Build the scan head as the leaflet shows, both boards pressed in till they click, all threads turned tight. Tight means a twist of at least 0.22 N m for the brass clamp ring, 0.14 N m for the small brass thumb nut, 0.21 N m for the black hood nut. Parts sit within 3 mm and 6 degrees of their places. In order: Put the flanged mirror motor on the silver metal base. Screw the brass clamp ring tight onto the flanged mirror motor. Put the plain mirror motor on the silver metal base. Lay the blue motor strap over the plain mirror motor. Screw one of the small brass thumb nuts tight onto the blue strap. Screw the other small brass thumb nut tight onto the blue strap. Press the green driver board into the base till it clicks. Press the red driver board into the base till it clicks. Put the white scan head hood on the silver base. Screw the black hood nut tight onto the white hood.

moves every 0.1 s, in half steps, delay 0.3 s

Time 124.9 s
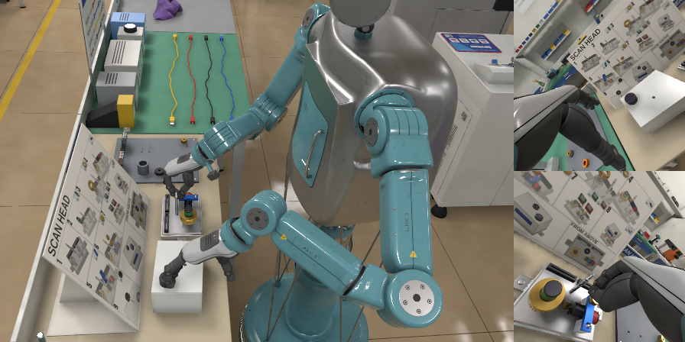C540 R466725492499600500401499515000t527548619i523553625m507556626e525693552 L489695399499600500599501512096t515512623i521394624m504393625e578663369

R507476500t489476506i499514500m501515501
R505476499498492499500t488473506i501514501m501515501
R502486501498460499500t490480503i500511501
R499496502500428500500t496493500m500504500
R502500501500410500500t499500500e469474589
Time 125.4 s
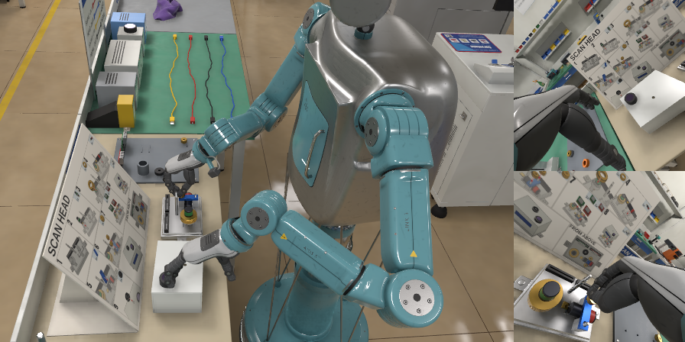C540 R467721492500600500401500514015t520534623i524563625m506564625e524693552 L490694399499600500599501512096t515512623i521394624m504393625e578663369

R503500499500412500500m500499500
R500500500498444499500
hold
hold
R500498500500500500500
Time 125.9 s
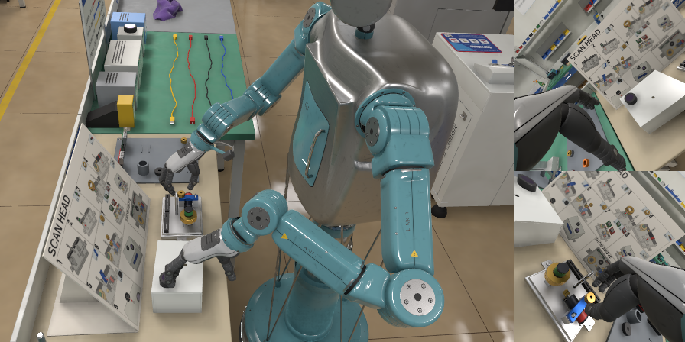C540 R467720492500600501412500452033t515523624i524571626m506571626e518687570 L490694399499600500599501512096t515512623i521394624m504393625e578663369

hold
R500500500
Rt500501500i500499500m500499500
Ri500498500
R499500497t500501500
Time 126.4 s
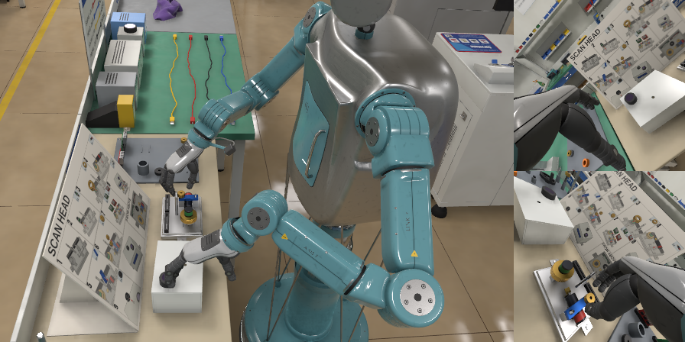C540 R467720492500600500414500449031t515524625i524570626m507570626e518687570 L490695399499600500599501512096t515512623i521394624m504393625e578663369

hold
R500502500
R500510500
R500518500
R500522500
R500520500
R500512500
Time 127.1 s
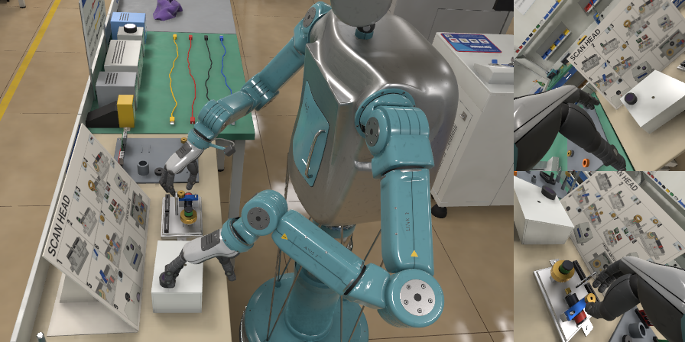C540 R467722492500600500414500449030t515524625i524569626m507569626e518687570 L490694399499600500599501512096t515512623i521394624m504393625e578663369

hold
hold
hold
Rt500505500i500494500m500494500
hold
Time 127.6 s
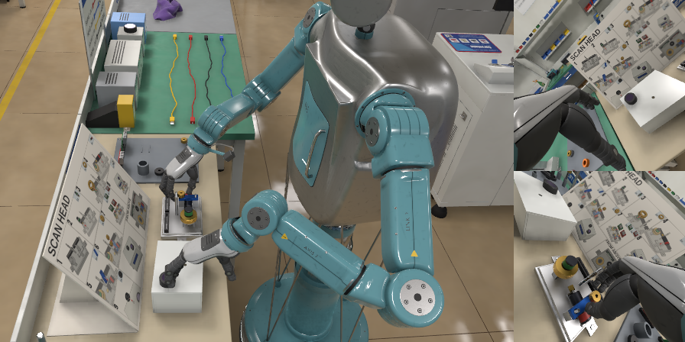C540 R467725492500600500414500449030t515524625i524569626m507569626e519688570 L490695399499600500599501512096t515512623i521394624m504393625e578663369

R499500502t500505500i500494500m500494500
Rt500505500i500494500m500494500
Rt500504500i500494500m500494500
R500500500t500499500i500494500m500494500
Rt500507498i499496498m500497498
R500500500500498500500t501521493i498491496m499491495
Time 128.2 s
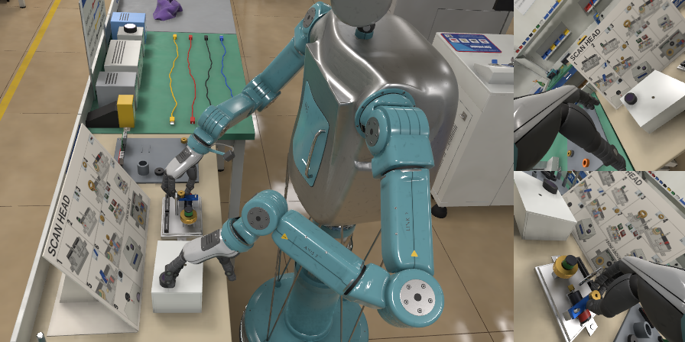C540 R467725492500600500414500449015t516530625i524560626m507560626e519688570 L490694399499600500599501512096t515512623i521394624m504393625e578663369

Rt503532487i497486494m499486493
Rt504535484i497484493m499484492
hold
R500500500500504500500i497484493
R500500500500518500500
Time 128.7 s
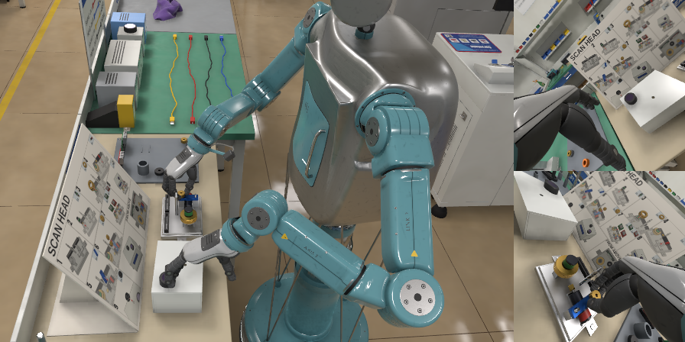C540 R467725492500600500414500448011t516532624i524558625m508559625e519688570 L490694399499600500599501512096t515512623i521394624m504393625e578663369

R501500498500534500500
R501498498500540500500
R500498500500542500500m497483491
R499500502500544500500
R499500502500540500500
R500498500500526500500t510533485m496481490
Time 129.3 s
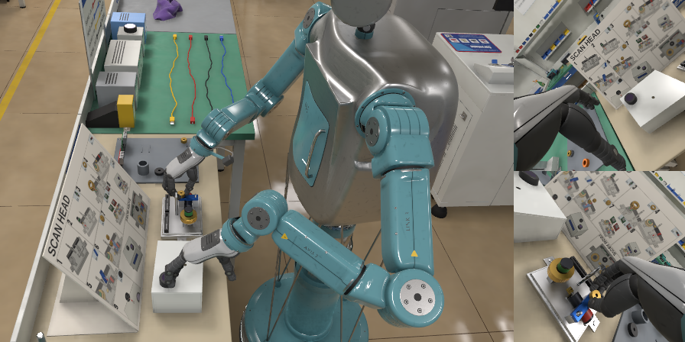C540 R467725492500600500405500470010t513533624i525557625m509560626e523691563 L490695399499600500599501512096t515512623i521394624m504393625e578663369

hold
hold
Rt511532485i495483493m505490495
R496498500
hold
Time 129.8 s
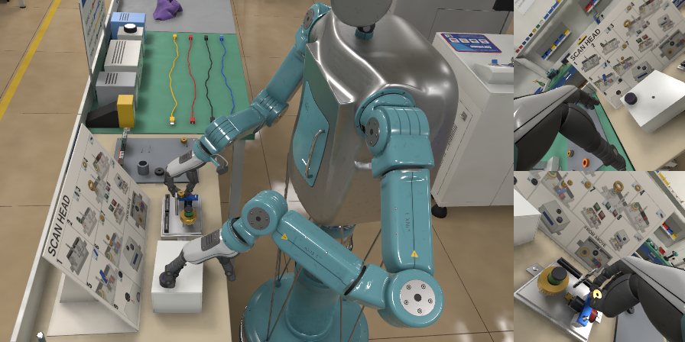C540 R468725492500600500400500494006t512535623i525557625m501554623e526693558 L490694399499600500599501512096t515512623i521394624m504393625e578663369

Rt508532485i494479491
hold
R499498490
Ri495478490m499492496
hold
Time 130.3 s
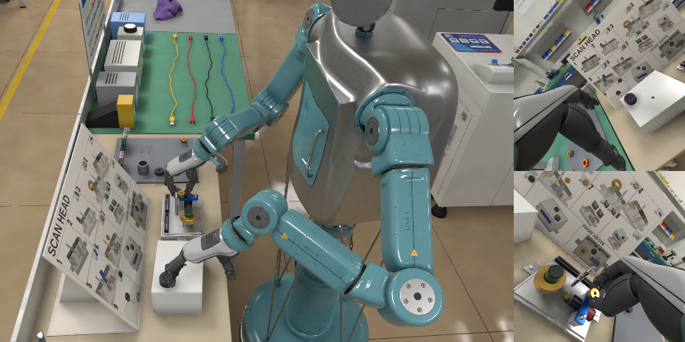C540 R467725493500600500400500494008t514534624i525560626m507554623e526693558 L490694399499600500599501512096t515512623i521394624m504393625e578663369

hold
hold
R500498488t509533484
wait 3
R499500497500500500500t510533484i495477489m499493496
hold
R499500497
Ri503477490m500497499
Rt507532484m501501501
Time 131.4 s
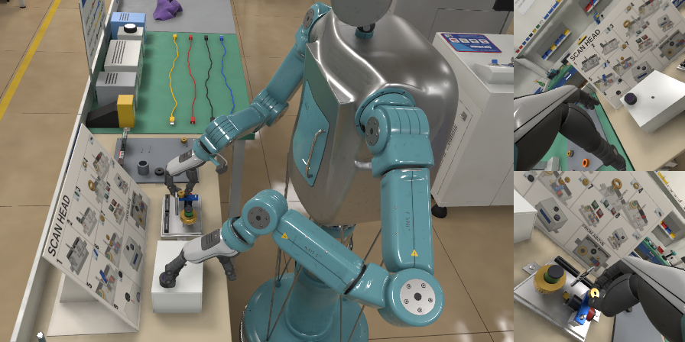C540 R467725494500600501400500495007t516534624i517561626m506551622e526693558 L490694399499600500599501512096t515512623i521394624m504393625e578663369

Rt505530486m500495498
hold
Rt505527488i496479491
Rt503513496i498490497m500501500
Rt502499500i501500500m500504502
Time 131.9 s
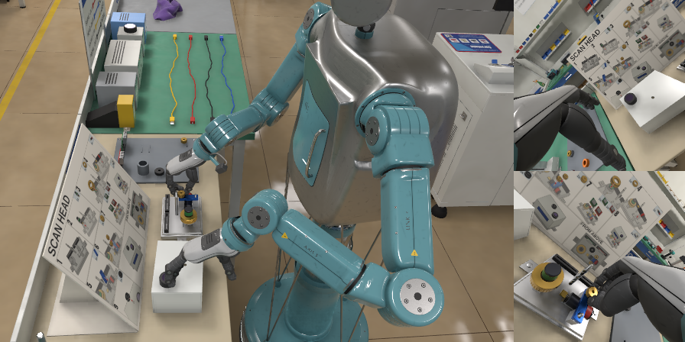C540 R467725495500600501400500495003t515535623i524561626m505545619e526693558 L490694399499600500599501512096t515512623i521394624m504393625e578663370

Rt503499500i501501500m500505502
Rt503499500i500502500m500505502
Rt503499500i500502500m501505501
Rt502498500i500504500m501506501
Rt501492500i500507499m501519503
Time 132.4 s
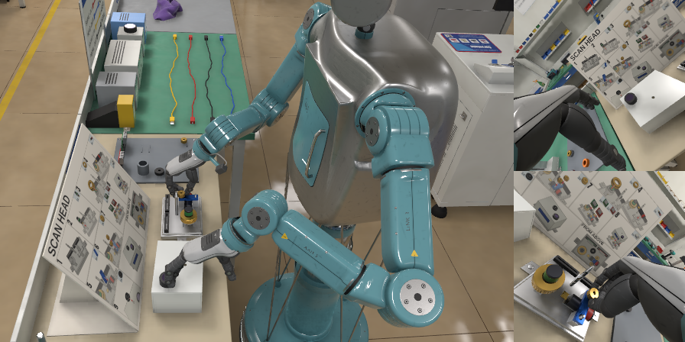C540 R467725494500600501400500495009t515532624i523563626m505548620e526693558 L490694399499600500599501512096t515512623i521394624m504393625e578663369

Rt500491500i500505499m501523505
Rt499494500m500521504
Rt499499500i501500500m500506502
Rm500498500
Rm500495500
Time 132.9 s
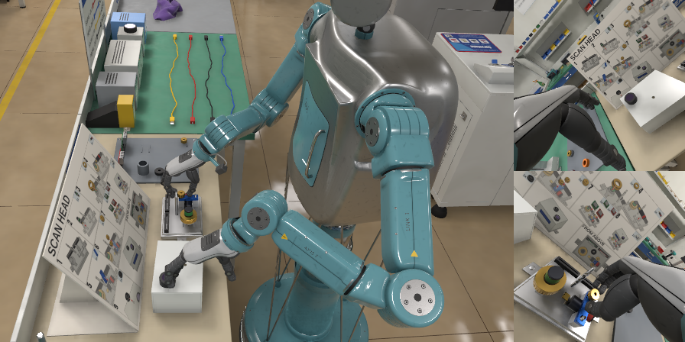C540 R467725493500600500400500494032t516523624i523570625m507572625e526693558 L490695399499600500599501512096t515512623i521394624m504393625e578663369

Rt500501500
hold
R501500498500484500500
R500498493499464502500
R499498495499452502500
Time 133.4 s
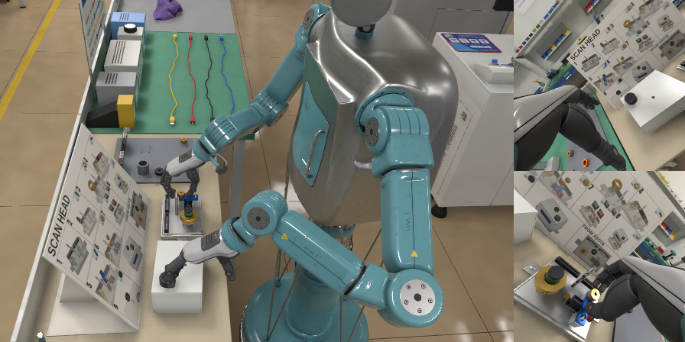C540 R467725493500600500400500494030t516524624i524569626m507569625e526693558 L490695399499600500599501512096t515512623i521394624m504393625e578663369

R499500497500450500500
R501500498498454499500
R500500500498458499500
R500500500500472500500
hold
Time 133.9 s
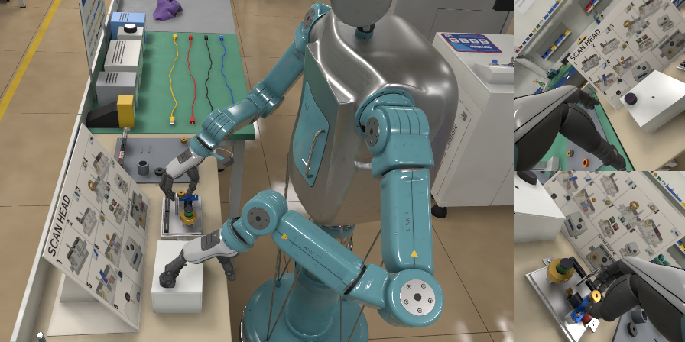C540 R467725492499600500410500457030t516524624i524569626m507569625e522690567 L490695399499600500599501512096t515512623i521394624m504393625e578663369

hold
R501500503i500498500m500499500
R501500503499500497500t500504500i500494500m500495500
hold
Ri500494500m500495500
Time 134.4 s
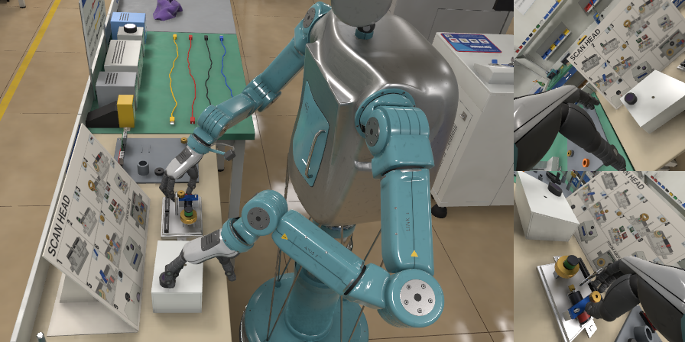C540 R467725492499600500416499446029t516524624i524569626m507569625e520688570 L490695399499600500599501512096t515512623i521394624m504393625e578663369

Rt499503500i500494500m500495500
Rt499503500i500494500m500495500
Rt500503501i500494500m500495500
Rt500504501i499498500m500499500
Rt501511497i498494497m499494497
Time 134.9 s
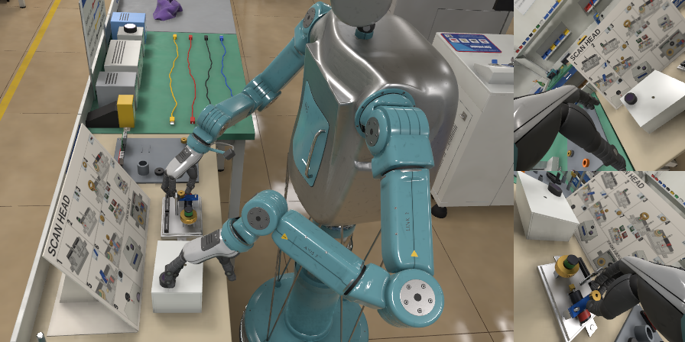C540 R467725492501600500416500446016t515529624i524560626m507561626e520688570 L490694399499600500599501512096t515512623i521394624m504393625e578663369

R500500500500504500500t502523491i497488495m499489494
R500500500500518500500t504531485i497483493m499484492
R499500502500534500500
R499498502500544500500t502523491i497488495m499488494
R499498502500546500500t502520493i497491496m499489495
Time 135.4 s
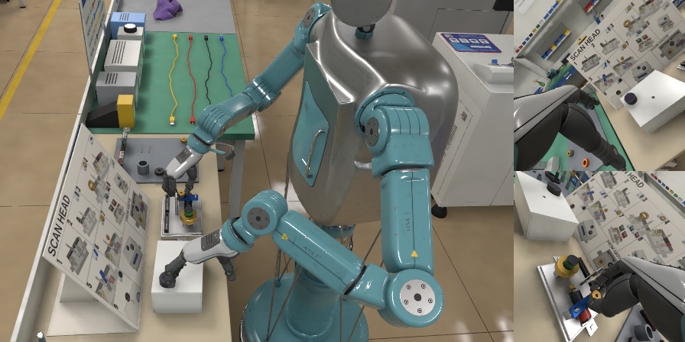C540 R468725492501600500413500450010t515533624i524557625m506559625e521689569 L490695399499600500599501512096t515512623i521394624m504393625e578663369

R497498501502544501500t504521492i496490496e512512461
R499498502502540501500t506525490i497488495m500487494
R499498502500526500500t507528488i496486494m500486493
Rt508529487m500485492
Ri496486494
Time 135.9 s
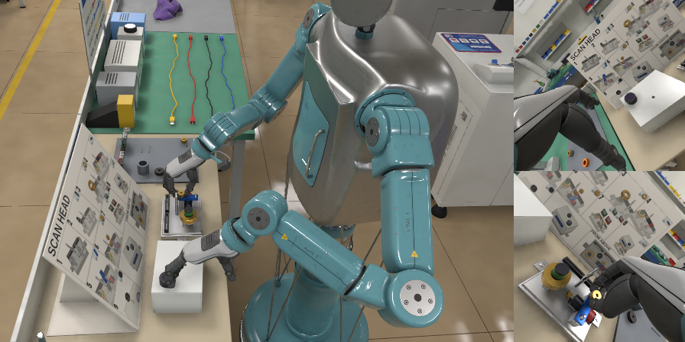C540 R468725492500600500401500487010t512533623i524556625m505559625e525693559 L490695399499600500599501512096t515512623i521394624m504393625e578663369

Rt510528487m500484492
R498498503502502501500
R498498503502510501500
R499498502500518500500
hold
Rt511529487i496485493
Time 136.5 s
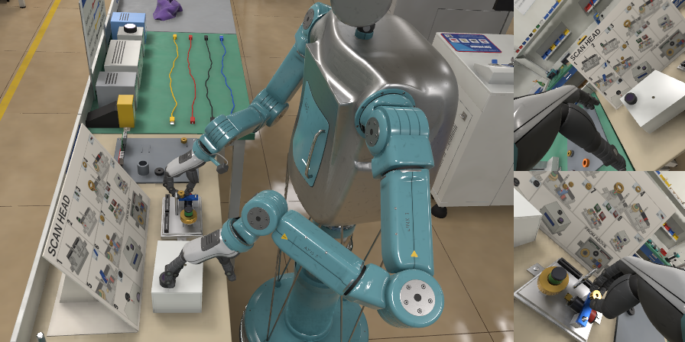C540 R467725492500600500400500493010t511533623i524557625m507559625e526693557 L490695399499600500599501512096t515512623i521394624m504393625e578663369

hold
hold
R499498502501510498500
R499498502501520498500
Rt512530487
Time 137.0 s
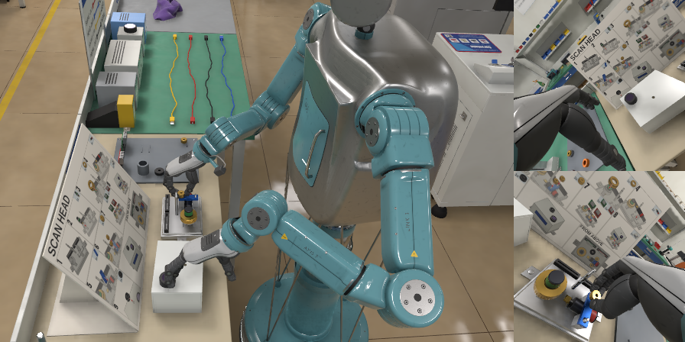C540 R467725492500600499400500500010t511533623i524557625m507559625e526693556 L490695399499600500599501512096t515512623i521394624m504393625e578663369

R502498501500506500500
R501500503
hold
hold
R502500504503510499500t498524489
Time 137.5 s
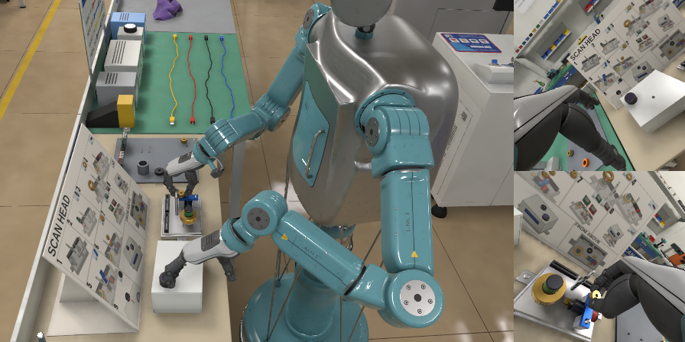C540 R467725492500600499400500509011t514532623i524557625m507559625e527694553 L490695399499600500599501512096t515512623i521394624m504393625e578663369

R507498504501516498500t493513494i498486495m499485493
R507498504500512500500
Rt493514493i497485494m498485493
Rt492516492i496484493m496484492
R509500501501500498500
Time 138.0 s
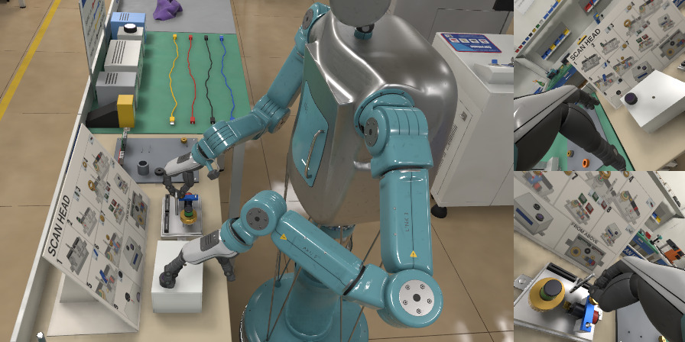C540 R466725492500600499401500517000t527548618i524553624m508556624e527694550 L489695399500600500599501512096t515512623i521394624m504393625e578663369

Rt491517492i494483493m497484492
Rt494517492i490484493
R509492501t492508497i492490496m500493496
R509482501t491490503i496503498m504506500
R507472500t489477506i501512500m504515502
